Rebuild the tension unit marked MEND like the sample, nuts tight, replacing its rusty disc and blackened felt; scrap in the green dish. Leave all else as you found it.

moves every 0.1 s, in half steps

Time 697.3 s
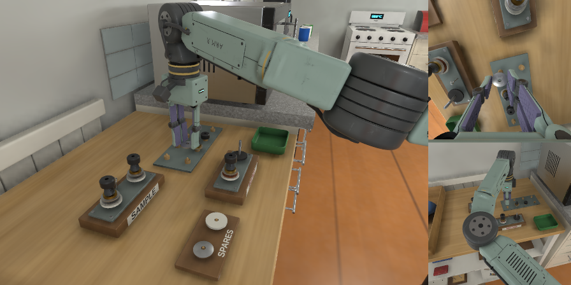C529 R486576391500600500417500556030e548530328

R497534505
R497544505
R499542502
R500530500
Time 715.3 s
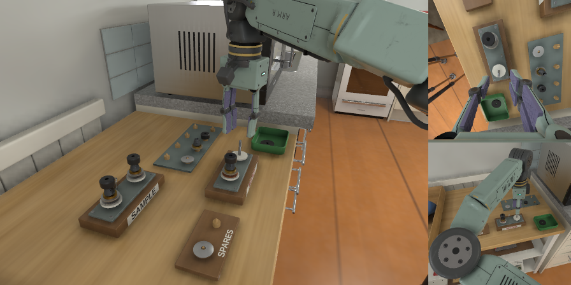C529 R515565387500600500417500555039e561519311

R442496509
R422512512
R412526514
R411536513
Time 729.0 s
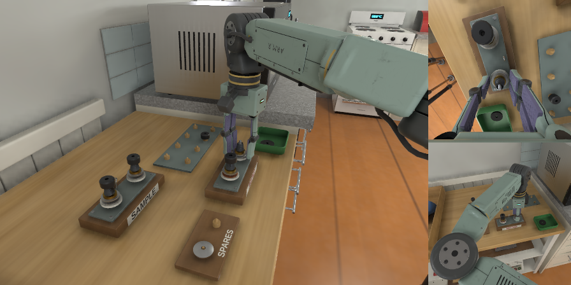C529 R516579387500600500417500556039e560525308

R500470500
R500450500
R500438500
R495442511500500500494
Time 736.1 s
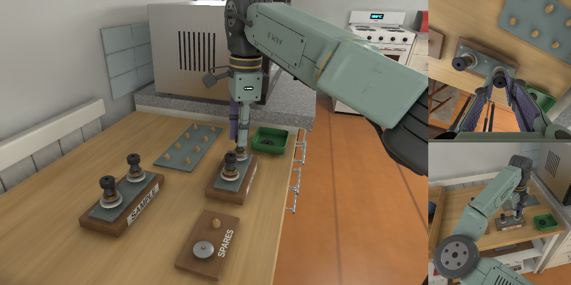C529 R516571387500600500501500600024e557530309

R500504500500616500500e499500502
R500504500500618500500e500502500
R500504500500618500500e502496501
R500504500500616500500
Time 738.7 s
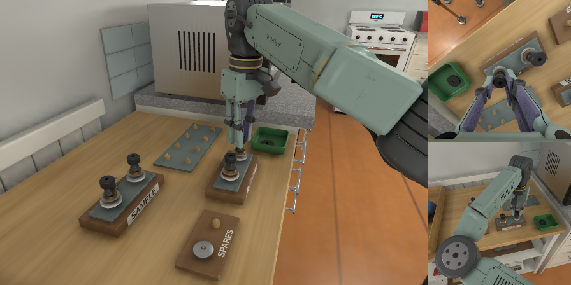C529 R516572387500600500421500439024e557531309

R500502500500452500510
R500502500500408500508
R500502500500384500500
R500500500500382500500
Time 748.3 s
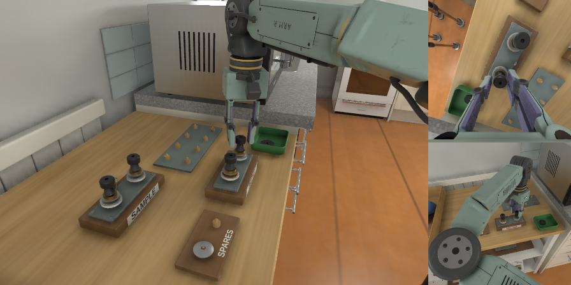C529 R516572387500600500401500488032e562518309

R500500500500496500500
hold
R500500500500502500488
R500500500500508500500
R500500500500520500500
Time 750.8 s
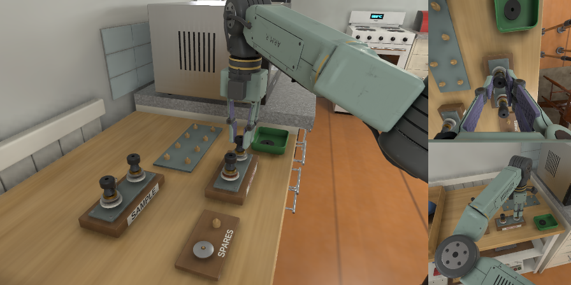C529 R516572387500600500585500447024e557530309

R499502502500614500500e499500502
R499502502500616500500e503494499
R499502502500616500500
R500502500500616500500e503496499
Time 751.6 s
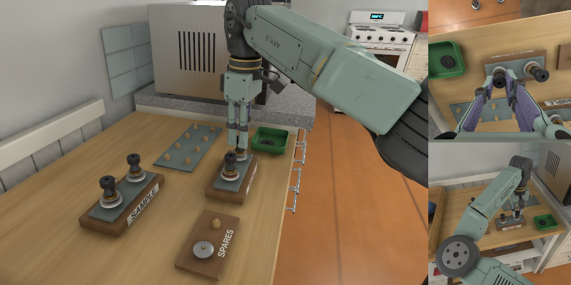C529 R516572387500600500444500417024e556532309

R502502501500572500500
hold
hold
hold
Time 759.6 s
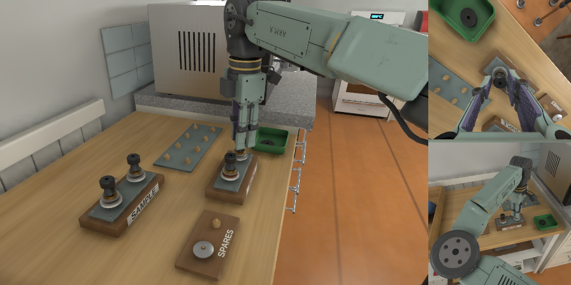C529 R516572387500600500547500412032e560522309

R498500499500386500500e503496499
R500500500500384500500
R500500500500386500500e498506499
R500500500499384502500
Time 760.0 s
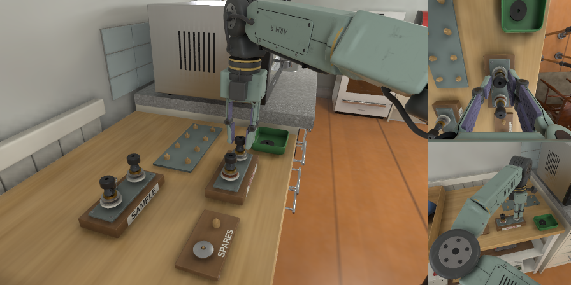C529 R516572387500600500593500464032e561521309

R500500500500386500500e499506497
R500500500500386500500e501502498
R500500500500384500500e497510496
R500500500500386500500e499504497
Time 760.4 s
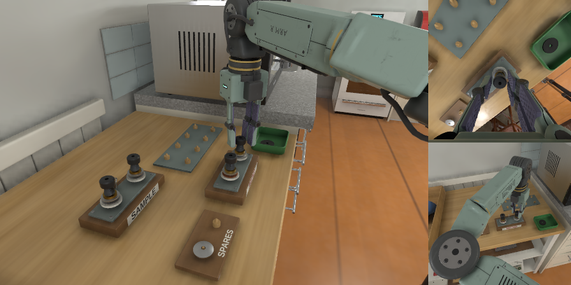C529 R516572387500600500585500552032e561521309

R500500500500386500500e501498498
R501500498500386500500e501502498
R501500498500384500500
R500500500500386500500e498504499
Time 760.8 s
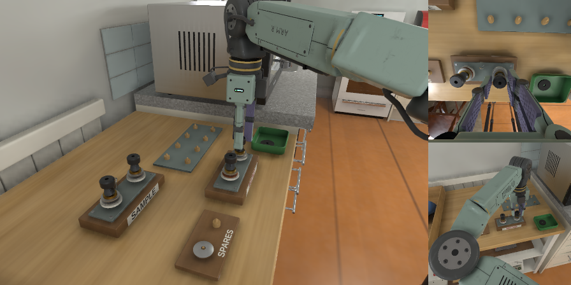C529 R516573387500600500522500598032e561521309

R500498500500386500500e500500500
R500500500500392500500e501500498
R501500498500432500500
R500500500500470500500e498502499
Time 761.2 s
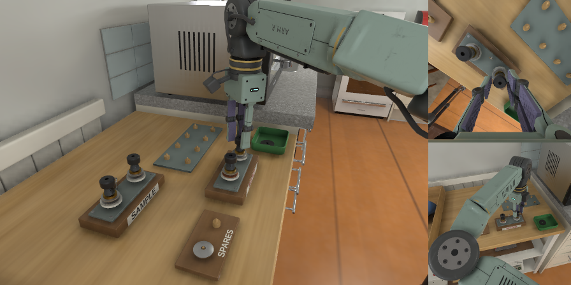C529 R516572387500600500463500593032e561521309

hold
hold
R500500500500510500482
R502500501500522500500
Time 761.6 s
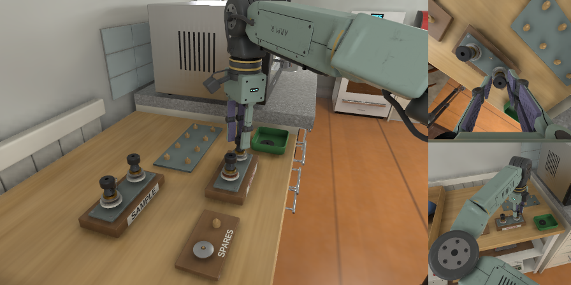C529 R516572387500600500465500594029e561521309

R500500500500556500500
R500500500500590500500
R499500502500610500500
R499500502500614500500
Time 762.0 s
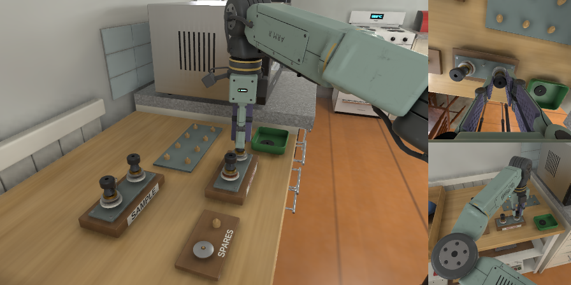C529 R516573387500600500526500597023e559526308

R499500502500614500500
R499500502500612500500e496514500
R499500502500614500500e501502498
R499500502500612500500
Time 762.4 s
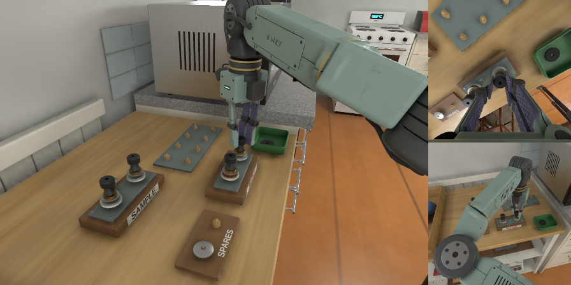C529 R516573387500600500587500549023e558529309

R499500502500614500500e498506499
R499500502500612500500e500498500
R501498503500610500500
R501498503500610500500e503494499
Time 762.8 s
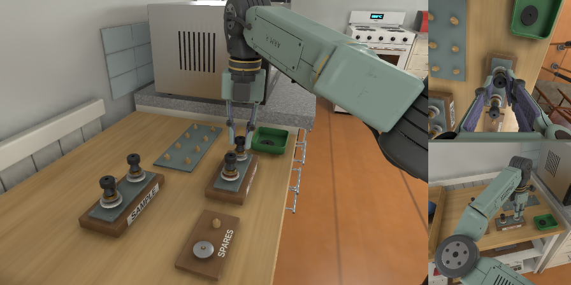C529 R516573387500600500596500472023e557531309

R502498501500614500500e503496499
R502498501500614500500
R502498501500614500500e500500500
R502498501500610500500e502494501
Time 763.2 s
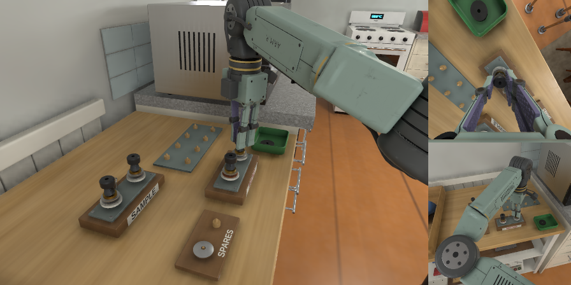C529 R516573387500600500547500412023e557531309

R502498501500590500500
R502498501500572500500
R500498500500562500500e504486500
R500498500500558500500
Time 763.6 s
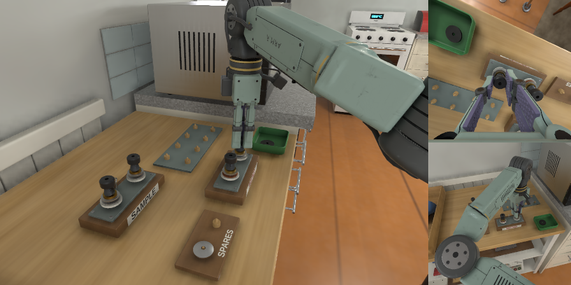C529 R516573387500600500504500400023e557531309

R498498499500544500500e503492499
R497498501500530500500
R500500500500496500500
hold
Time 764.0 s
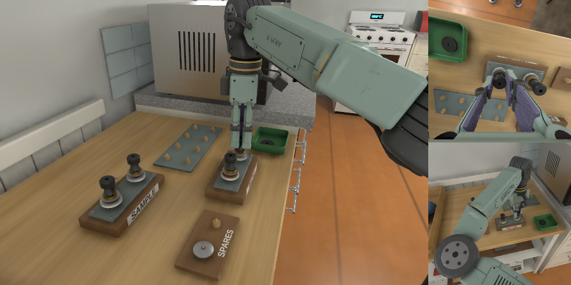C529 R517573387500600500487500401023e557530309

hold
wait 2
R500500500500498500517
hold
hold
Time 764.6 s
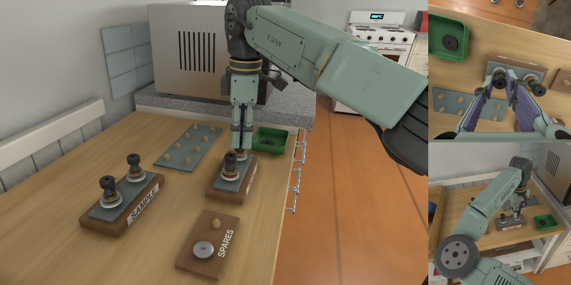C529 R517573387500600500488500401027e558529309

hold
hold
hold
hold
R500490500
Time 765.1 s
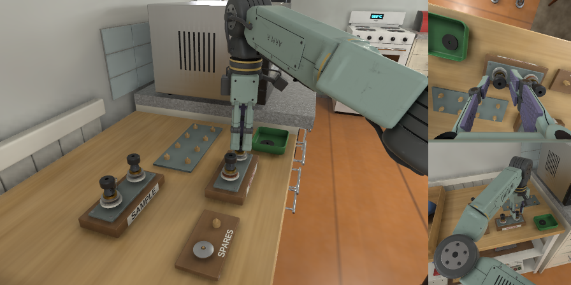C529 R517573387500600500489500401040e558529309

R500478500
R500464500
R499458497
R493462483
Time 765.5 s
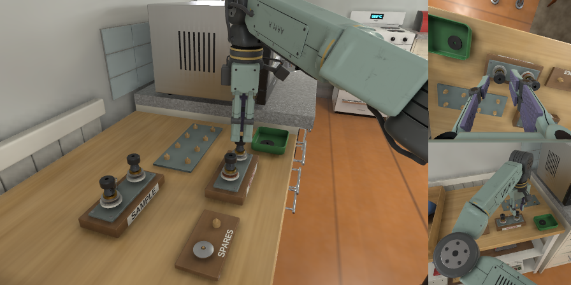C529 R516566387500600500489500401040e558526310

R486472462
R475486434
R468500417
R472516426
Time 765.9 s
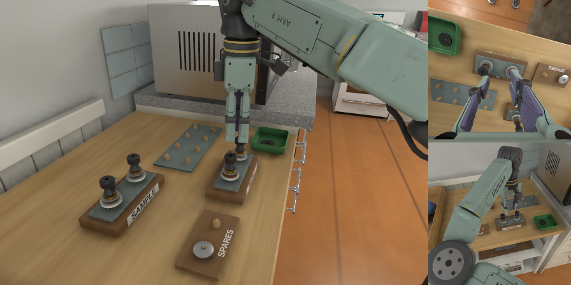C529 R512563375500600500489500401040e562527304

R479524447e521504472
R491518478
R496506494
hold
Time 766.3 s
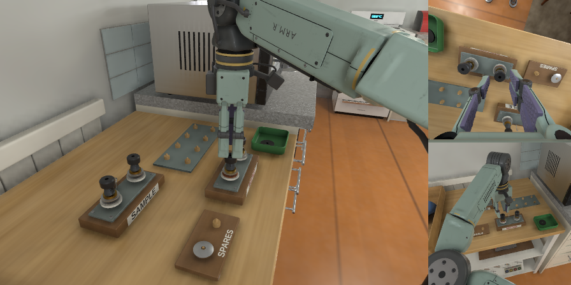C529 R509566368501600500489500401040e565527300

hold
R502512501
R502524501
R500530500
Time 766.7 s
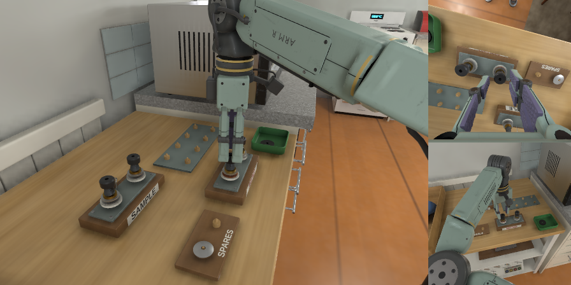C529 R510569368500600500489500401040e564529300

R500526500
R500516500
R500508500
hold
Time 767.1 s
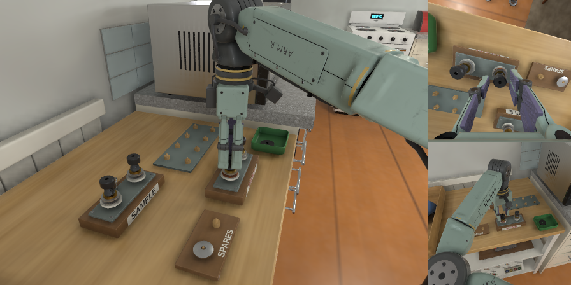C529 R509572368500600500489500401040e564530299

R500502500
R500500500500500500474
hold
R500500500
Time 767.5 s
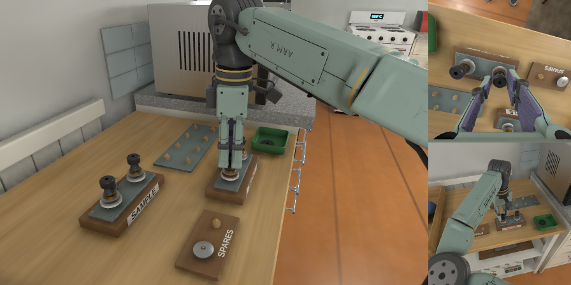C529 R509572368500600500489500401028e564530299

hold
hold
hold
hold
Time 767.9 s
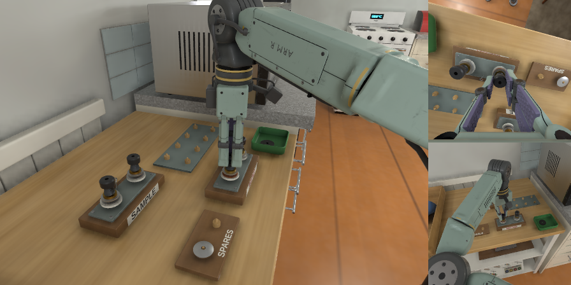C529 R509572368500600500489500401023e564530299

hold
hold
hold
R500500500500456500500
R500500500500410500500
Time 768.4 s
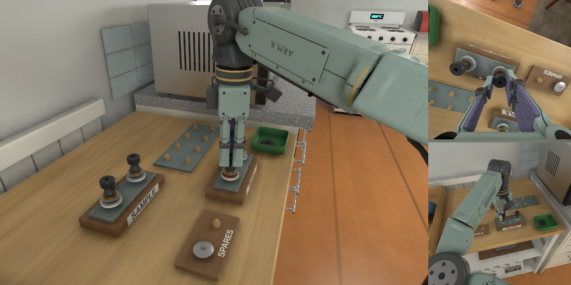C529 R509572368500600500508500400023e564530299

R500500500500386500500
R500500500500388500500
R500500500500388500500
R500500500500388500500
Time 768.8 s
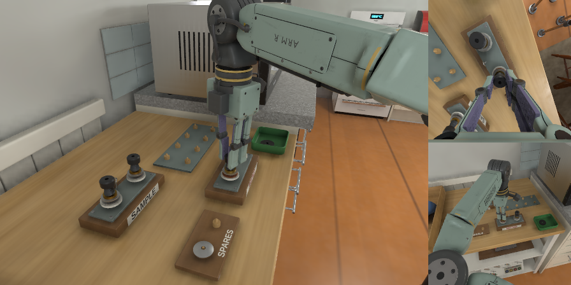C529 R509572368500600500577500436023e567524300

R500500500500386500500e506484501
R500500500500386500500
R500500500500386500500e504490502
R500500500500386500500e500502500
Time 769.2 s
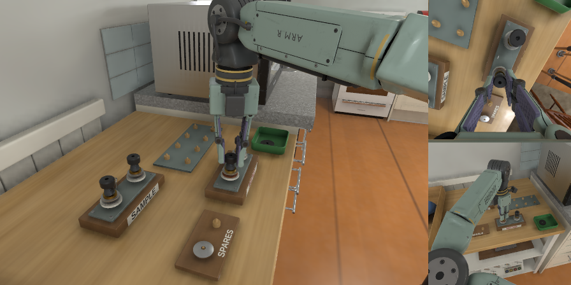C529 R509572368500600500599500511023e568520300

R500500500500388500500
R500500500500388500500e498506499
R500500500500386500500e498504499
R499500502500388500500e498504499
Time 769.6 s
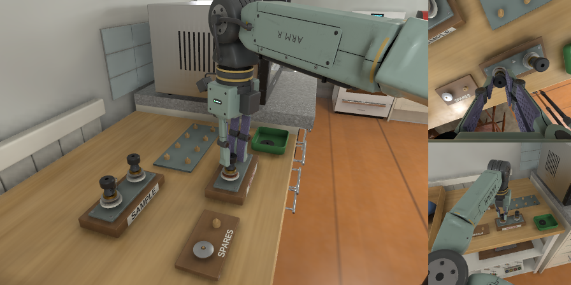C529 R510572368500600500569500572023e568521300

R499500502500390500500e500500500
R497500501500386500500e500500500
R498500499500388500500e498504499
R498500499500384500500
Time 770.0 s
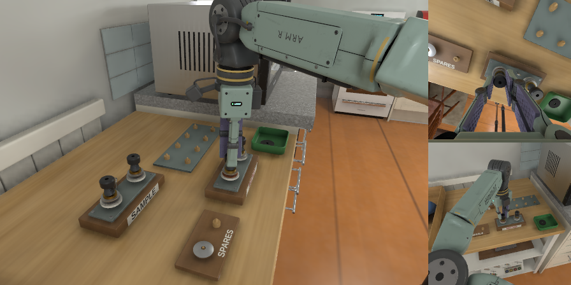C529 R510572368500600500488500599023e568521300

R498500499500388500500e498504499
R498500499500388500500e500502500
R498500499500388500500e498506499
R498500499500386500500e500502500
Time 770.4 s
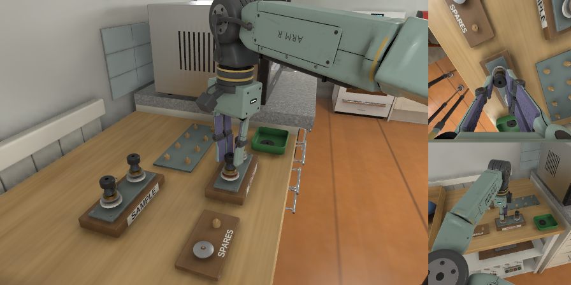C529 R510572368500600500427500568023e568521300

R498500499500386500500
R498500499500388500500e499498502
R498500499500388500500e500500500
R498500499500396500500
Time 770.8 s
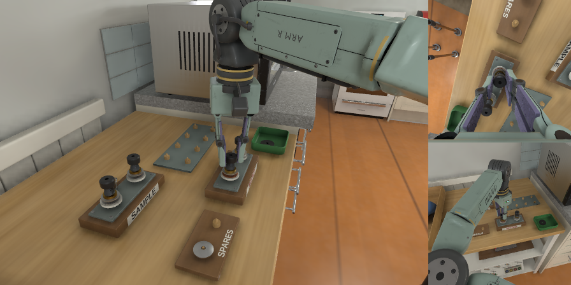C529 R510572368500600500401500486023e568521300

R498500499500430500500
hold
hold
hold
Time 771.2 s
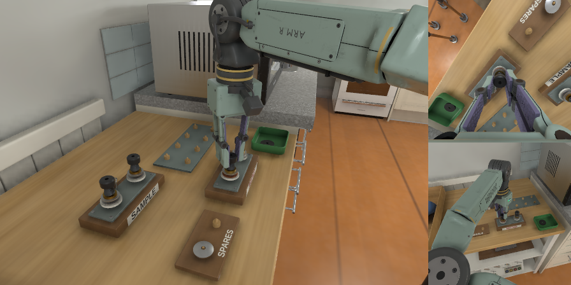C529 R510572368500600500406500465023e569519300

R499500497500546500510
R499500497500592500508
R499500497500618500500e483540494
R500500500499620502500
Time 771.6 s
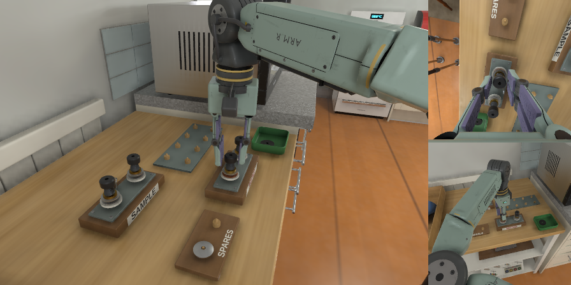C529 R509572368500600500403500525031e567523299

R500500500499618502500
R500500500500618500500
R500500500498616499500
R500500500500618500500e497506501
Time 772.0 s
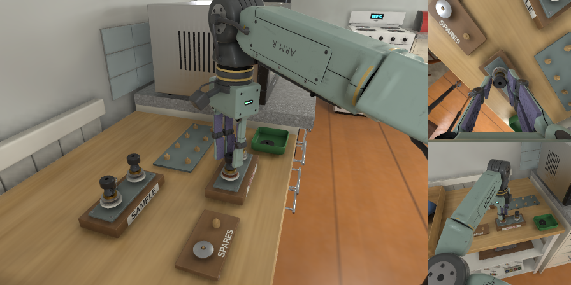C529 R509572368500600500454500589031e565530299

R500500500500618500500
R500500500500616500500
R499500502500618500500e500498500
R499500502500616500500
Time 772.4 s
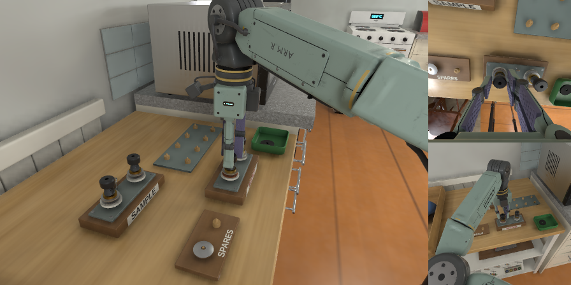C529 R509572368500600500524499597031e564531299

R500498500499618502500e503494499
R500502500500616500500e503496499
R500500500500618500500
R500500500500618500500e497506501
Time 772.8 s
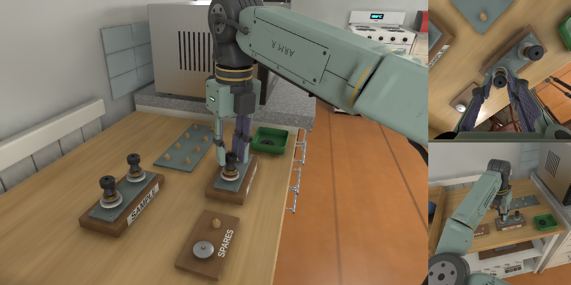C529 R509572368500600500592500538031e565530299

R500500500500620500500e502494501
R500500500500618500500
R500500500500618500500e499498502
R499502502500618500500e501492503
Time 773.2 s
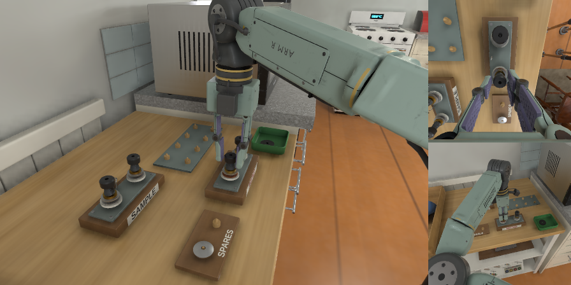C529 R509572368500600500594500467031e564531299

R500500500500618500500
R500498500500618500500e500500500
R500500500500618500500e500498500
R500500500500616500500
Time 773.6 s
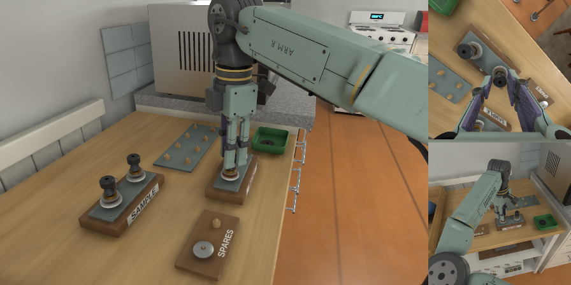C529 R509572368500600500530500404031e565530299

R502500501500618500500e502496501
R502502501500610500500
R500500500500572500500e502494501
R500500500500528500500
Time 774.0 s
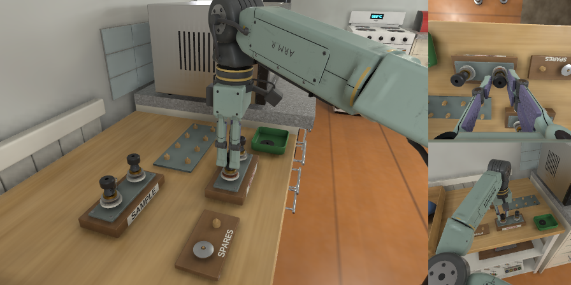C529 R509572368500600500468500405031e565530299

hold
hold
R500500500500492500488
R500500500500478500500
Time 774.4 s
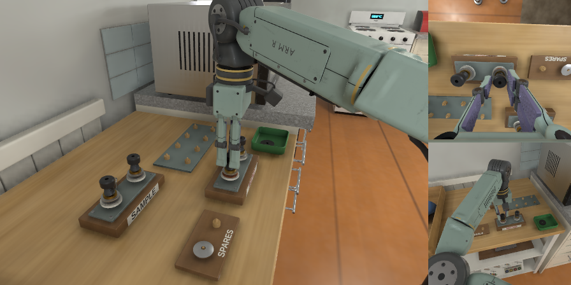C529 R510572368500600500471500404029e565530299

R500500500500442500500
R498498499500408500500
R498498499500390500500
R498498499500384500500
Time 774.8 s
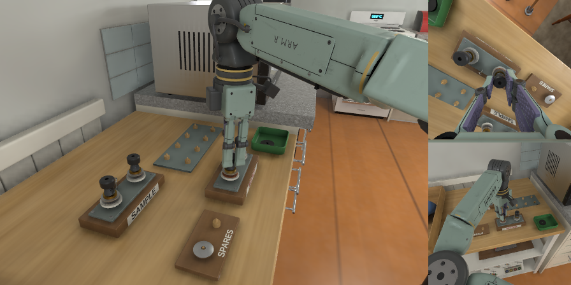C529 R510572368500600500534500406024e566526299

R498498499500384500500
R498498499500384500500e507480504
R498498499500384500500e504490502
R498498499500384500500e502494501
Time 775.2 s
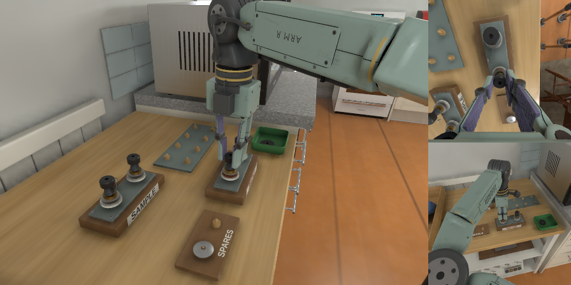C529 R510572368500600500592500461024e568521300

R498498499500384500500e498504499
R498498499500384500500
R498498499500382500500e498504499
R498498499500384500500e500500500
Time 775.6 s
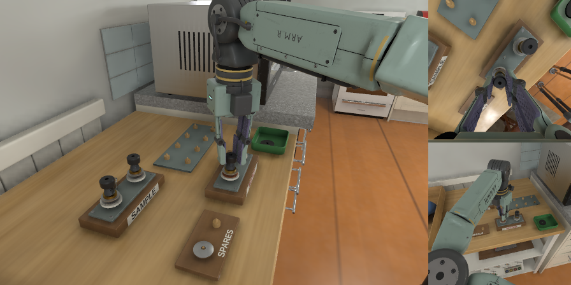C529 R509572368500600500592500540024e568521300

R498498499500382500500e498506499
R500498500500384500500e500500500
R500498500500384500500e502496501
R500498500500382500500e500500500
